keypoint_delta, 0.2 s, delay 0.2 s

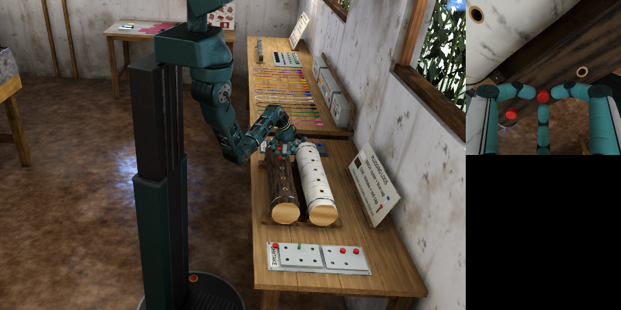R 272 916 1530, 0 100 0, -91 0 -41, 29, tips 0 -22 136, 20 11 136, -20 11 136. Base. Camera 1063, 2 51 86, 100 -5 0

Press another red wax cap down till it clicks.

R508521494496499498505499502t500500500i500500500m500500499
